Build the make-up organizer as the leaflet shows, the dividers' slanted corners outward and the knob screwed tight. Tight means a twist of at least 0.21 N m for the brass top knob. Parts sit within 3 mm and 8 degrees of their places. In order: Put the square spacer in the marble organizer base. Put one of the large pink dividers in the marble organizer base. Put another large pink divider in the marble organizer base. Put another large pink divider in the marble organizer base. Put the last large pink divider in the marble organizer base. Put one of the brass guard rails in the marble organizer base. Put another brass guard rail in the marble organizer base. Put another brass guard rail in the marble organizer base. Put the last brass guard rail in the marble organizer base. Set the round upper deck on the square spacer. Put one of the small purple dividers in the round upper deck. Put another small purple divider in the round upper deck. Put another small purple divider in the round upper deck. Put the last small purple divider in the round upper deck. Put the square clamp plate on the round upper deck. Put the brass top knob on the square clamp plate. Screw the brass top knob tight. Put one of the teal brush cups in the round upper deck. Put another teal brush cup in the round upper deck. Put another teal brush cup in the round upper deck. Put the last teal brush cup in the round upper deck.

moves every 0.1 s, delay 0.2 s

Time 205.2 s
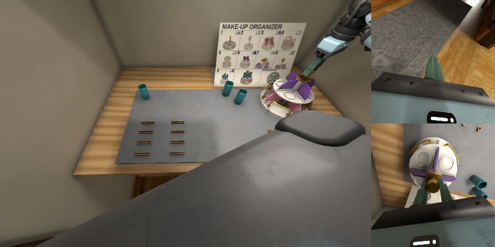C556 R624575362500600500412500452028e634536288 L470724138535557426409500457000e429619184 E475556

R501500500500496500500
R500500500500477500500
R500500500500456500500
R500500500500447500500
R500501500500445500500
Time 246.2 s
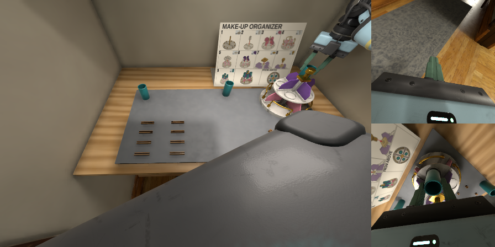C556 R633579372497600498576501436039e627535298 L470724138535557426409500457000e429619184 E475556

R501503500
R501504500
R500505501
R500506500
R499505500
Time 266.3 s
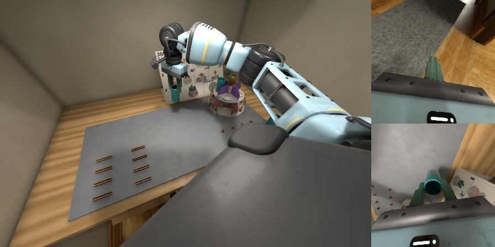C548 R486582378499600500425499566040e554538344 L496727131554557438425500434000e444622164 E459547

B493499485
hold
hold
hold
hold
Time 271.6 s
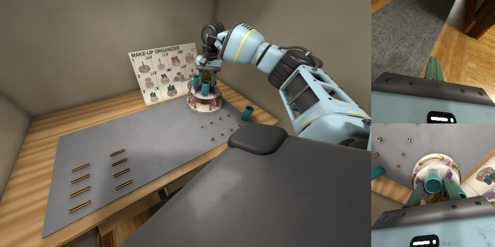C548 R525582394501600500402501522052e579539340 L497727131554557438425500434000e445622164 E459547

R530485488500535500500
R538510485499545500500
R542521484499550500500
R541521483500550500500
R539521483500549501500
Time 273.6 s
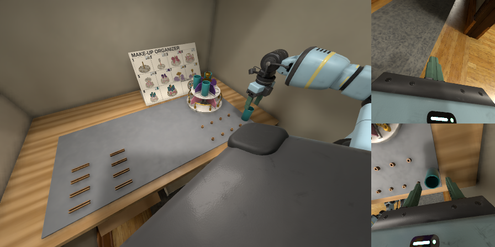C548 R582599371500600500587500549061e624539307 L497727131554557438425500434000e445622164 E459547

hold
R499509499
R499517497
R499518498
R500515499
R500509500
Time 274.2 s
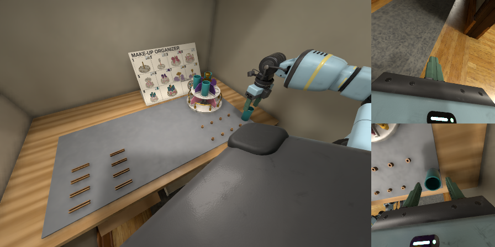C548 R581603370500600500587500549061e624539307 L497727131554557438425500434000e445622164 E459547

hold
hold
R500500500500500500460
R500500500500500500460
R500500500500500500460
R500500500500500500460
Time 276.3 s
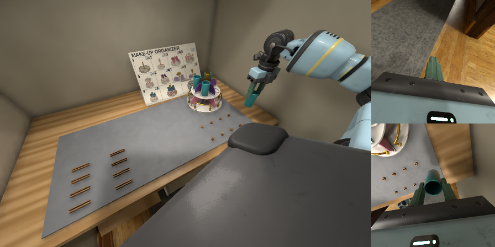C548 R577583374500600500597500526040e622538310 L497727131554557438425500434000e445622164 E459547

R471494524500548500500
R472495524500548500500
R472495524500548500500e472498525
R472495524500548500500
R471493525501548500500
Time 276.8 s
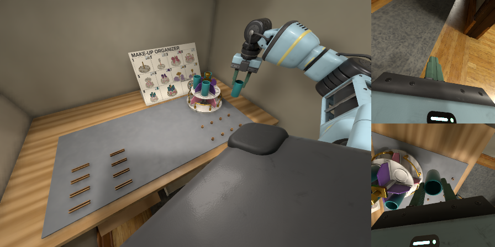C548 R562579387500600500581500441040e608540325 L497727131554557438425500434000e445622164 E459547

R472495524500548500500
R473495523500546500500
R475497521500542500500
R481503516500532500500
R487508511500522500500e484498506
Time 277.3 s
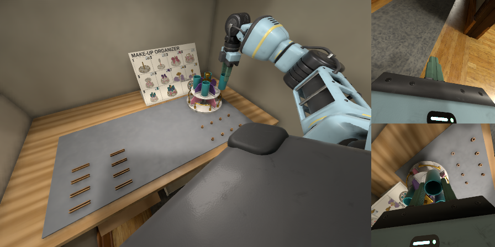C548 R547576400500600499506499400040e589539336 L497728131554557438425500434000e445622164 E459547

R494510506501512500500
R498507502
R500504500500500500500
hold
hold
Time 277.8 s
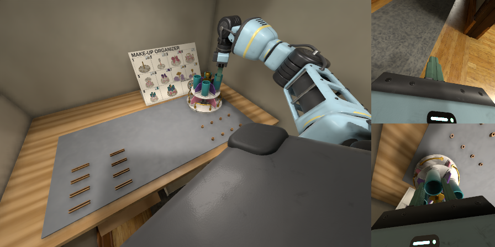C548 R542579404500600500477500403040e582538339 L497727131554557438425500434000e444622164 E459547

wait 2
R500501500
R499503500
R498505501
R497505501
R498505500
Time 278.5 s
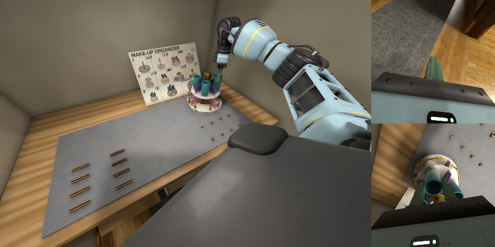C548 R542580404500600500478500402040e582539339 L497727131554557438425500434000e445622164 E459547

R500505500
R501505500
R500505500
R500505500
R500505500
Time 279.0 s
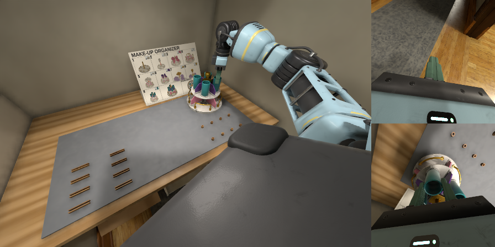C548 R541583404500600500478500402040e581540339 L497727131554557438425500434000e445622164 E459547

hold
R500500501500500500500
hold
hold
hold
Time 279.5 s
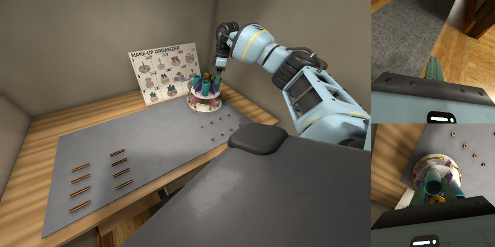C548 R541584404500600500478500402040e582540339 L497727131554557438425500434000e445622164 E459547

hold
hold
R500500500500500500513
R500501500500500499500
hold
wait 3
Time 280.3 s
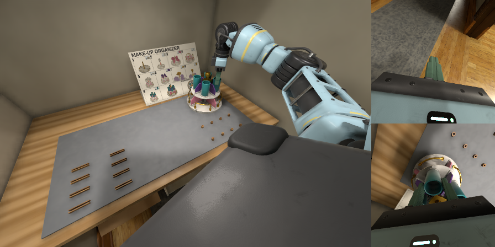C548 R541584404501600500478500402051e581540339 L497727131554557438425500434000e445622164 E459547

hold
R500491500
R500478500
R495464493
R489455482500500500508
R483460470
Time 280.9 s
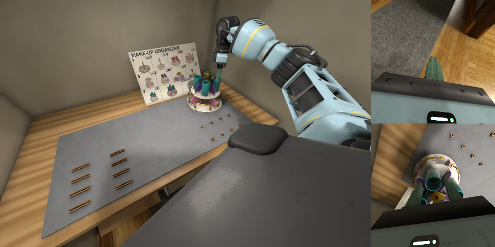C548 R541578404501600500478500402053e581539340 L497727131554557438425500434000e445622164 E459547

R479474461
R479486462
R483493470
R488496480
R493498488
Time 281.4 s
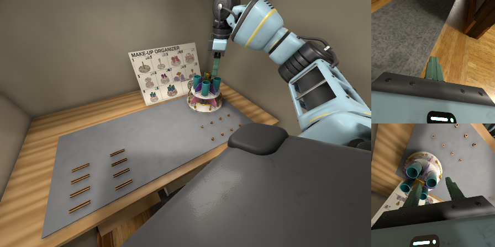C548 R531562387501600501478501402061e584535338 L497727131554557438425500434000e445622164 E459547

R496499494
hold
hold
hold
hold
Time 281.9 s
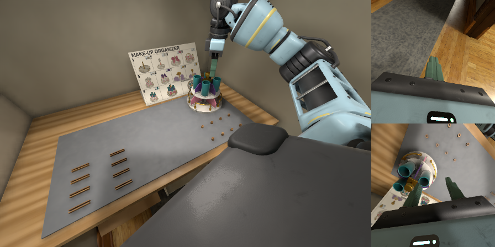C548 R529561383501600500478500402061e584535338 L497727131554557438425500434000e445622164 E459547

hold
hold
hold
hold
hold
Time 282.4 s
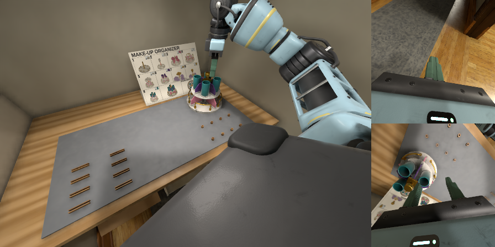C548 R529561383501600500478500402061e584535338 L497727131554557438425500434000e445622164 E459547

done
